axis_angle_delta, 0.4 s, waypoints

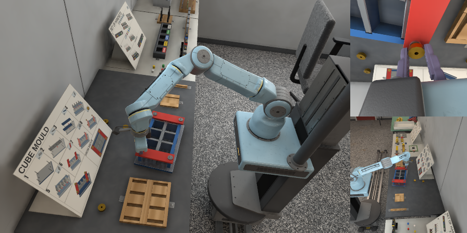R 631 231 94, -1 0 -100, -29 96 0, 26. Base. Camera 511 857 928, -1 -70 -71, -99 -8 10

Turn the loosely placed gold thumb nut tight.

position: -0.8 0.0 0.0; rotation: -0.01 0.01 -1.00 36.2; gripper: 0.0
base: 0.0 0.0 0.0
